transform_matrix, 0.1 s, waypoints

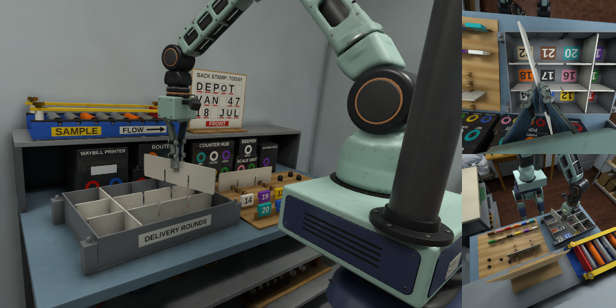R 521 127 947, -4 -1 -100, -33 95 1, 3. Base. Camera -196 522 1171, 75 -62 -23, -62 -78 9
matrix: -0.945 -0.326 -0.041 0.521 -0.326 0.945 -0.007 0.127 0.041 0.007 -0.999 0.947; gripper: 0.003
base: 0.000 0.000 0.000

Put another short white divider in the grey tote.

matrix: -0.995 -0.091 -0.049 0.511 -0.091 0.996 -0.001 0.198 0.049 0.004 -0.999 0.944; gripper: 0.000
base: 0.000 0.001 0.000
